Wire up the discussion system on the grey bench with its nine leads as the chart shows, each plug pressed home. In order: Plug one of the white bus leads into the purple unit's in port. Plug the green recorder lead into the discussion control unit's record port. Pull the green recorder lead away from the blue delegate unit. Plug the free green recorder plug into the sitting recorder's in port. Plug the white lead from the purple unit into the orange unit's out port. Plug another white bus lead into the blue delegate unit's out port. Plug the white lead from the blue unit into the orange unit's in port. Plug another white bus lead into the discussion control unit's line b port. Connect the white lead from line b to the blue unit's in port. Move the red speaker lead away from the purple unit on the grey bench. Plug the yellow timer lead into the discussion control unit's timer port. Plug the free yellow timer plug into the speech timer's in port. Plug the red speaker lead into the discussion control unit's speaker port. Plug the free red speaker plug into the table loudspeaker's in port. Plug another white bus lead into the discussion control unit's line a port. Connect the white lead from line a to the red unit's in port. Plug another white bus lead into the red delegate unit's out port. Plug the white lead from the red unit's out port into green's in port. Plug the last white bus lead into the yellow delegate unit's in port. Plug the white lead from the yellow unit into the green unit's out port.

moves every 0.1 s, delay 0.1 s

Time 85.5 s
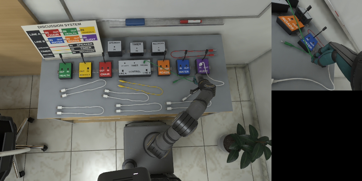C577 R595795336504600500496500600000t514535604i519541605m505538553e551705264

R479502481
R474502476
R471502473
R472502472
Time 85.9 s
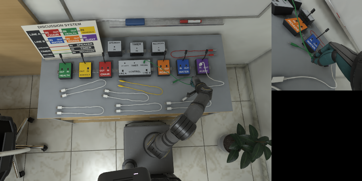C577 R589795331504600500496500600000t514535604i519541605m505538553e548702259

R472502471
R474501472
R477501476
R483501482
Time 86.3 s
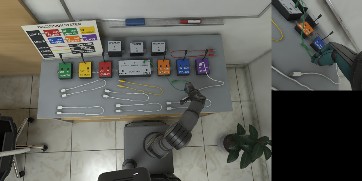C577 R580796321504600500496500600000t514535604i519541605m505538553e542699250

R490501489
hold
hold
hold
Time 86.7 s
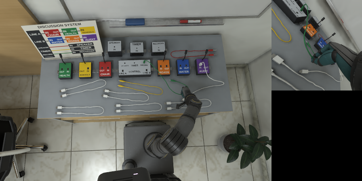C577 R575796315504600500496500600000t514535604i519541605m505538553e538697246

hold
hold
hold
hold
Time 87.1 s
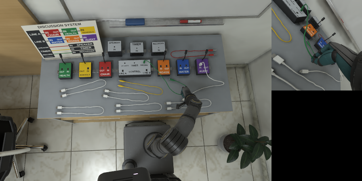C577 R575796315504600500496500600000t514535604i519541605m505538553e538697246

hold
hold
hold
Rt500509497i497492496m500500501
Rt499498499i496502499m500500505
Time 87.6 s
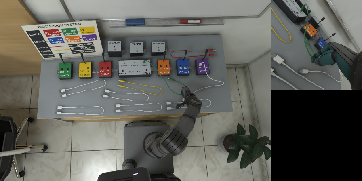C577 R575796315504600500496500600000t514535604i518541605m505538553e538697246

Rt499489500i496512500m500499507
Rt501487500i498516500m500501506
Rt501489501i498514501m500500505
Ri499507500m500499503
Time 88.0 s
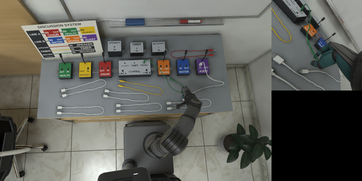C577 R575796315504600500496500600008t512525604i514553605m505538560e538697246

Rt500498500i499501500m500499502
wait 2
R500498500
R500491500
R500482500
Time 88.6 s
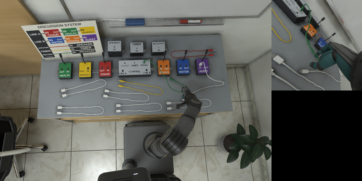C577 R575796315504600500496500600012t513522604i513556605m505537562e538697246

R498469502501503504500
R497460504502507508500
R494475515502511513500
R493501529502513516500
